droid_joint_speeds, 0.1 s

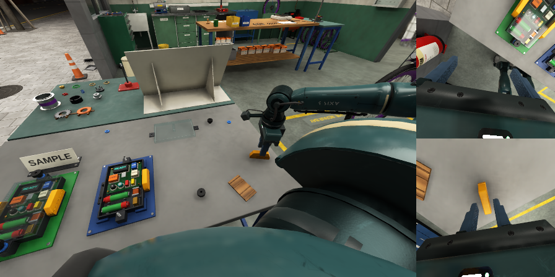R joints 65 101 -81 123 -95 74 -25, 287 -444 50, 0 0 -100, 74 -68 0, 32. L joints -24 119 26 97 116 -85 19, 421 416 237, 0 0 -100, 0 -100 0, 110. Torso joints 398. Base. Head -37 44. Camera 95 -49 480, 58 -43 -69, -60 -80 0

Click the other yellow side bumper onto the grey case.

[-0.07, -0.03, -0.07, -0.04, -0.07, -0.12, 0.01, 0.71, 0.00, -0.01, 0.00, 0.00, 0.00, 0.00, 0.00, 0.00, 0.000, 0.000, 0.000, 0.00, 0.00, 0.00]
